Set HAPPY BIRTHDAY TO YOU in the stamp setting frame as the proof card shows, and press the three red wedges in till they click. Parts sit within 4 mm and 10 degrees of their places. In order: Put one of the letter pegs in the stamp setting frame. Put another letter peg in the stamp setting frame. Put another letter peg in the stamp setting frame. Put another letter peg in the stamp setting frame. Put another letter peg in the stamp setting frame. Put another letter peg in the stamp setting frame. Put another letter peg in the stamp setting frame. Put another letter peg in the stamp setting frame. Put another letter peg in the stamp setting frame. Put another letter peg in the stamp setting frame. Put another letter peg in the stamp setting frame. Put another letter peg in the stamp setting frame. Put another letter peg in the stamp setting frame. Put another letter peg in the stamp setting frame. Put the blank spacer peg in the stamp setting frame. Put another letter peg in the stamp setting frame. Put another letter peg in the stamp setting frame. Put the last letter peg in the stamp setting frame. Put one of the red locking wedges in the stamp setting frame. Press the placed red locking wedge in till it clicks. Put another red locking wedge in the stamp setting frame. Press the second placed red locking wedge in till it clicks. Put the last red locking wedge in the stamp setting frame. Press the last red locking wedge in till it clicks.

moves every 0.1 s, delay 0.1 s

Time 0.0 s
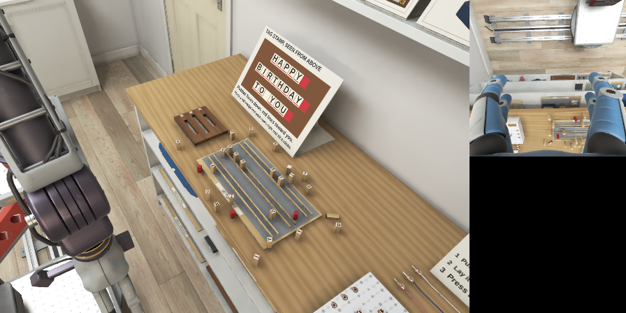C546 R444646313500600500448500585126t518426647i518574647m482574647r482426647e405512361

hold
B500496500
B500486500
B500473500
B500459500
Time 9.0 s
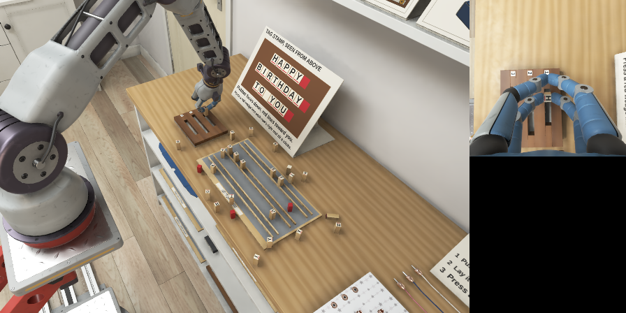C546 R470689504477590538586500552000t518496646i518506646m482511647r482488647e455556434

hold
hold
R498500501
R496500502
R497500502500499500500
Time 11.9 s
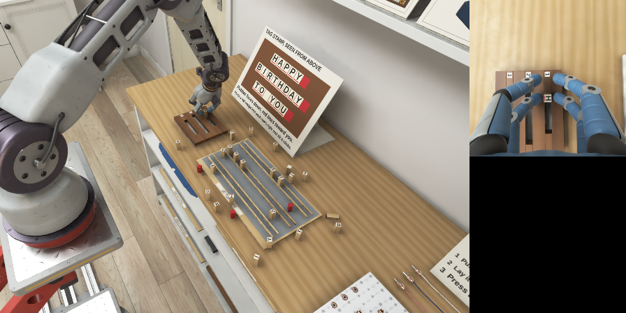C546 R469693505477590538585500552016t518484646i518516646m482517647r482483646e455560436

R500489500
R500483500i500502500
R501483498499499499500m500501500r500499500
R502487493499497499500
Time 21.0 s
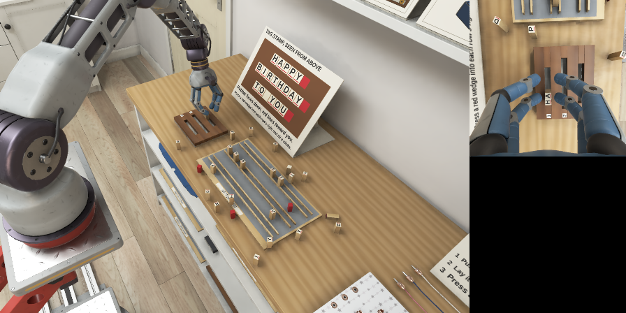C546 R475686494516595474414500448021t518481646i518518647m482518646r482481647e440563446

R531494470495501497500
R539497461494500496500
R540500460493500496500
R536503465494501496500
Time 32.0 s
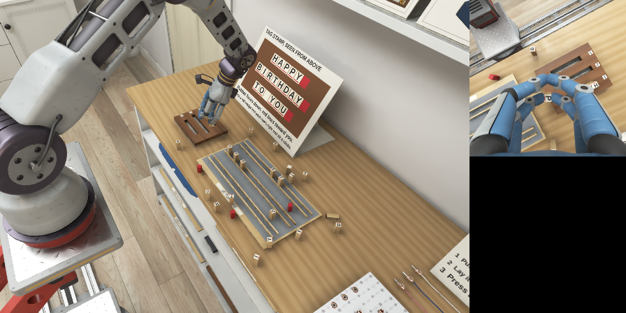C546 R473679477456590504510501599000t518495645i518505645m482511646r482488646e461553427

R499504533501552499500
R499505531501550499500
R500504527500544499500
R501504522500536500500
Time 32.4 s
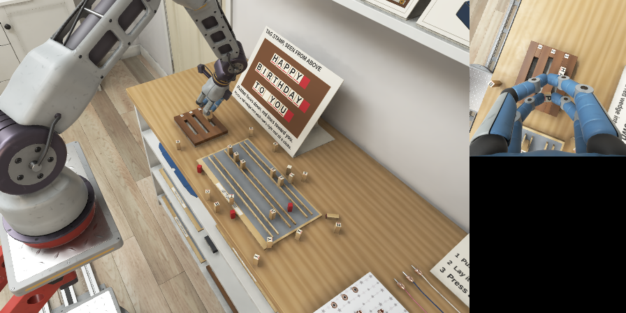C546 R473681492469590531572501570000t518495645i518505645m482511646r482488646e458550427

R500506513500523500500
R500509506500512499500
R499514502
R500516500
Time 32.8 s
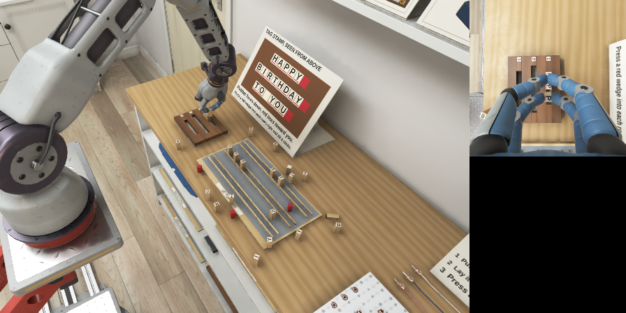C546 R474684496477590537585500552000t518495645i518505645m482511646r482488646e457551429

R501514500501500500500
R500508499
R500504500
hold
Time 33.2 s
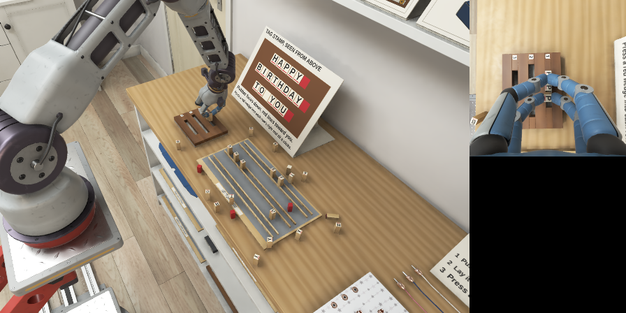C546 R474689495477590538585500552000t518495645i518505645m482511646r482488646e458554430

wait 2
R500501501
R500503501
R500506501
R500507501
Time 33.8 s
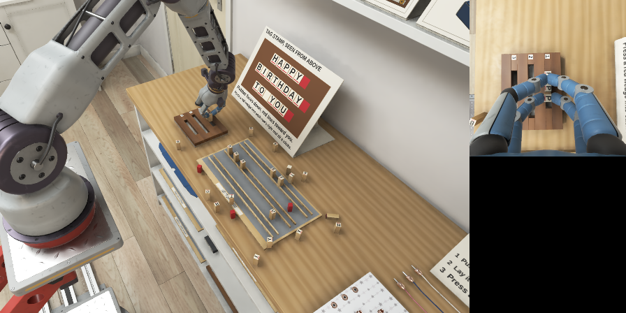C546 R474689496477590538585500552000t518495645i518505645m482511646r482488646e458555431

R500508501
R499508501
R499506501
R499504501
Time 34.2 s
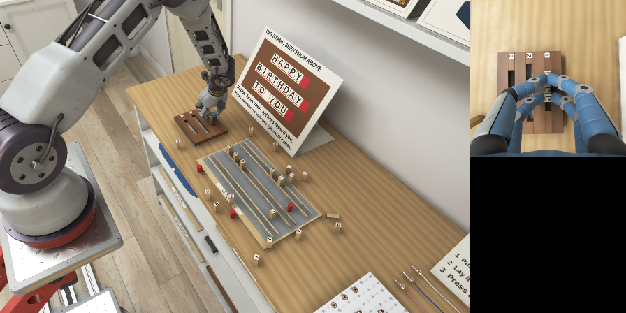C546 R474693496477590538585500552000t518495645i518505645m482511646r482488646e459557432

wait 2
Rt500510495m500481491
Rt500505497i500490495m500486494r500514494
R500500500t500496500i500502499m500497498r500504498
Rt500490501i500510501m500504500r500496500
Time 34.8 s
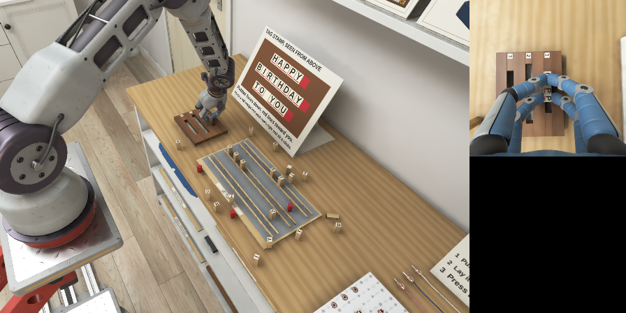C546 R474693497477590538585500552000t518494645i518505645m482512646r482488646e459557432

Rt500491501i500511501m500505500r500495500
Ri500509502m500505501
Rt500497501
Rm500501500
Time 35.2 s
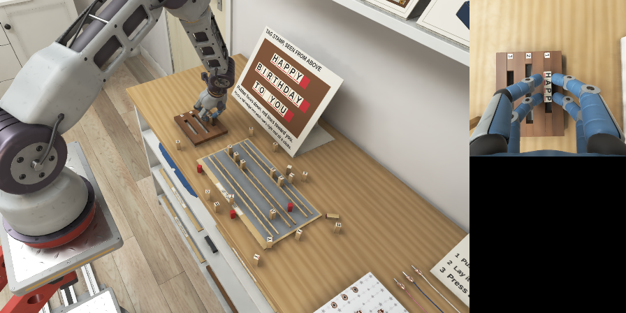C546 R474693497477590538585500552015t518484646i518515646m482517647r482483646e459558432

Rr500500501
R500499500
R500496500t500498500i500502500m500502500r500499500
R500489500
R500483499i500502500m500501500
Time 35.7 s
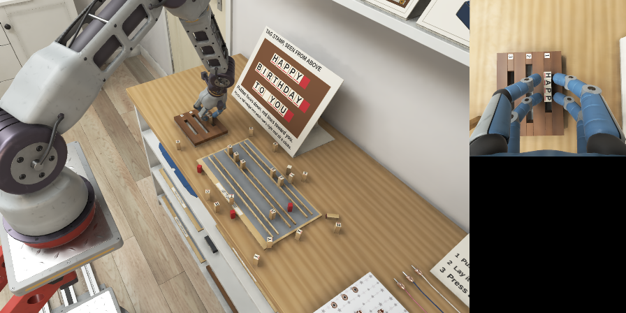C546 R474691496477590538585500552019t518482647i518517647m482518647r482482647e458556431

R502483498500498500500
R504488493500496500500
R511493481500491500500
R517495466499484500500
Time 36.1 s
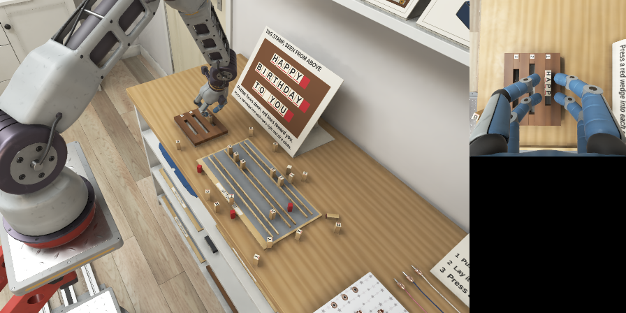C546 R475686493475590536582500558021t518481647i518518647m482518647r482482646e459552428

R525497452499478500500
R529496442500473501500
R532496438500471501500
R532496437499471500500
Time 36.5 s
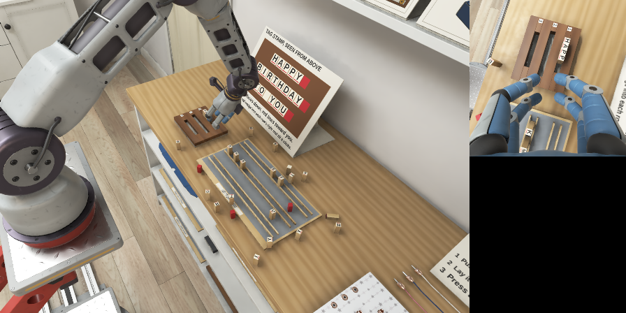C546 R486684470464590525556500583021t518481647i518518647m482518647r482482646e470551417

R532497438499471500500
R533498438499470500500
R534499437499470500500
R533499437499471500500
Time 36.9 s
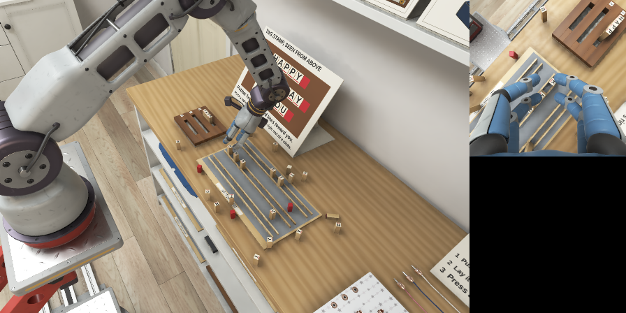C546 R499683443457590508518500598021t518481647i518518647m482518647r482482646e479552406

R533500437499471500500
R533501437499470500500
R535502438499470500500
R535502438499470500500
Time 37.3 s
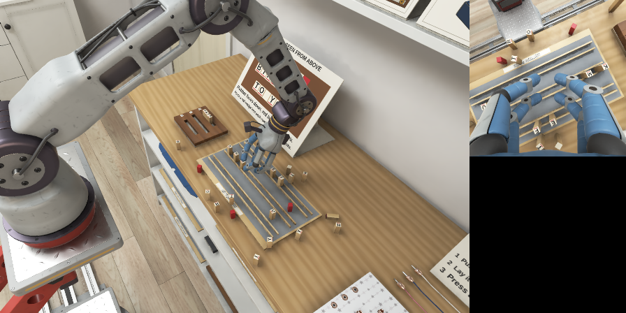C546 R513683416457590490476499597021t518481647i518518647m482518647r482482646e486554396

R535503438499471500500
R534504437499471500500
R535504438500470500500
R534504440500471499500
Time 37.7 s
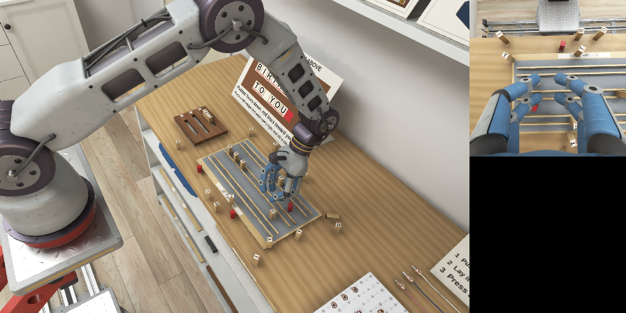C546 R527685390465590474439499579021t518481647i518518647m482518647r482482646e492557385

R530504448499474499500
R525504458499479499500
R516505474499486499500
R508507487500493499500
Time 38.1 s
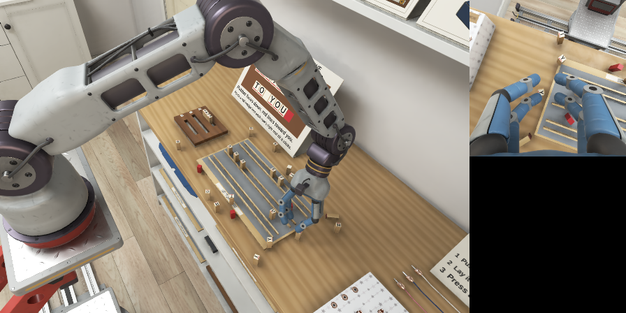C546 R537686371474590465418500558021t518481647i518518647m482518647r482482646e495558378

R503505496
hold
hold
hold
R501508501
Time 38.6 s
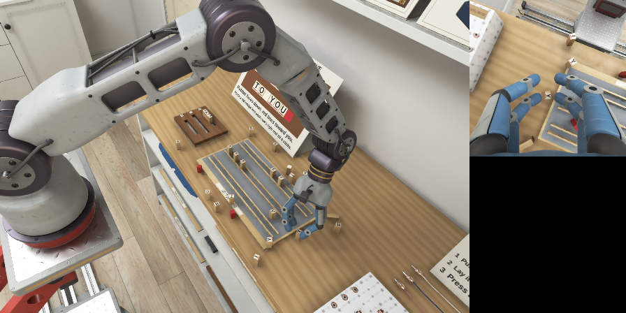C546 R538687370476590464417500556021t518481647i518518647m482518647r482482646e495559377

R501516502499501500500
R501520501
R500516500t500502500i500498500m500498500r500501500
R500510500t500505500i500495500m500495500r500505500
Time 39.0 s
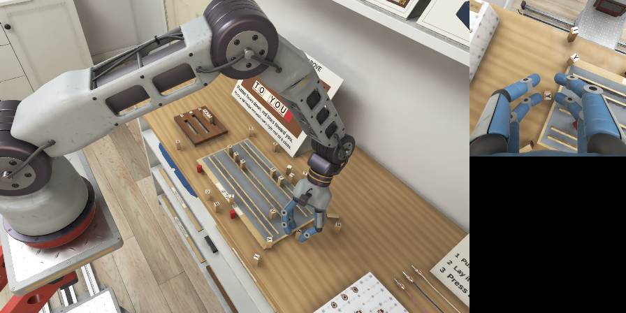C546 R539693371475590463418500557021t518481647i518518647m482518647r482482646e497564378

Rt500505500i500495500m500495500
Rt500505500i500495500m500495500r500505500
R500499500t500505500i500495500m500495500r500505500
R500492500t500505500i500495500m500495500r500505500
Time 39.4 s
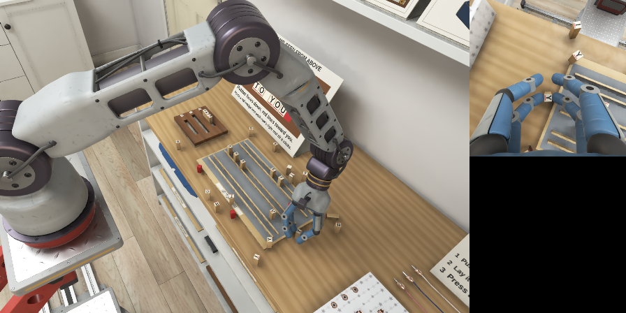C546 R539695371475590463418501557010t518487647i518513647m482514647r482486647e498565378

R500483500t500505500i500495500m500500499r500500499
R499475503501501500500t500505500i500494500m500500499r500500499
R496471507500504500500t500503500i500497500m500497499r500503499
R489474519500510500500t500503498i500495497m500491497r500509497
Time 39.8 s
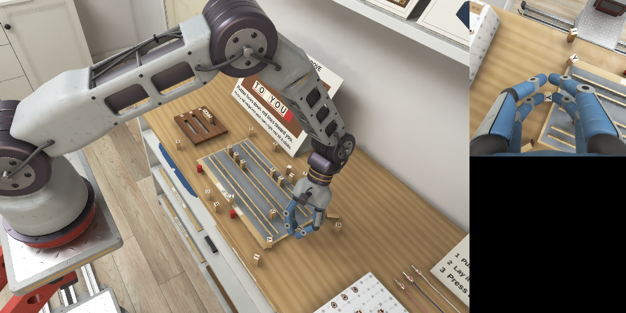C546 R538688371475590464418500558000t518493647i518507647m482514647r482486647e495558378

R482481533500516500500t500507495i500489493m500484494r500515494
R474489547500522501500t500511493i500482490m500478490r500521490
R469494555500526501500t500511494m500478490r500521490
R467496560500529500500
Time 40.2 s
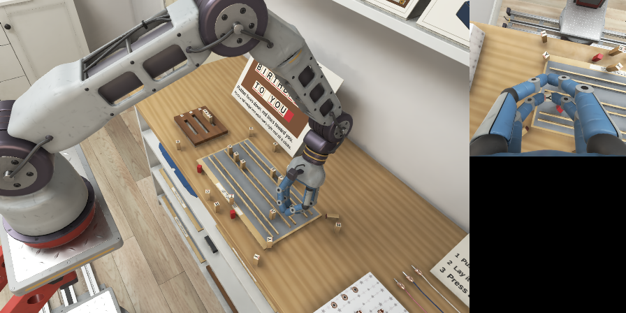C546 R529680387467590471435500576000t518494645i518505645m482511647r482488646e491554385

R466496561500529500500
R466497561501529500500
R467498561501530500500
R467499561501530501500
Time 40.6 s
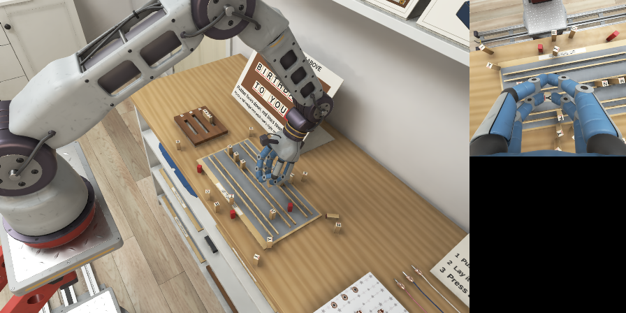C546 R516679413459590487471501596000t518495645i518505645m482511647r482488646e485551395

R468500561501530501500
R468500561501529500500
R468501561501529500500
R468502561501530500500
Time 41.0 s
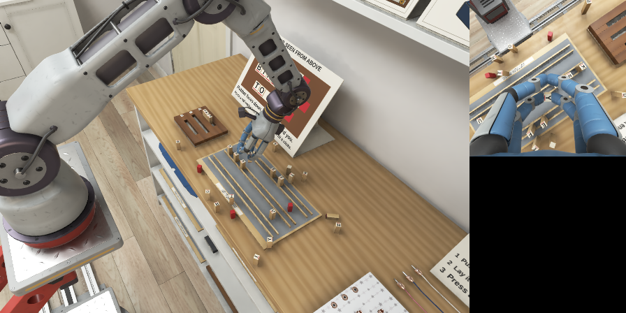C546 R502679439457590505513501599000t518495645i518505645m482511647r482488646e478549404

R468503561501530500500
R468503561501530500500
R469504561501529500500
R470504561501529499500
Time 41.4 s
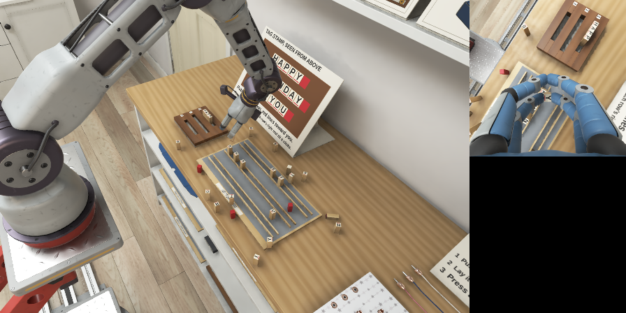C546 R489680464462590522552501585000t518495645i518505645m482511646r482488646e470548415

R470504559500529499500
R473503552501526500500
R479504542501521500500
R487506526501513500500
